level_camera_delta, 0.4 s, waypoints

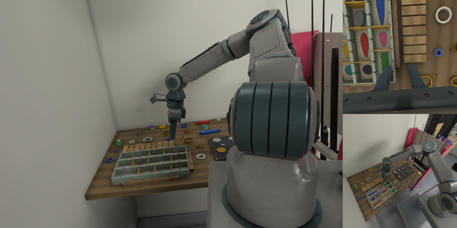R -46 403 830, -20 98 -1, -5 0 100, 36. Base. Camera 485, -4 35 93, 99 12 0

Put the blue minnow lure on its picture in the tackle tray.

R627515599501496482500 B500500500
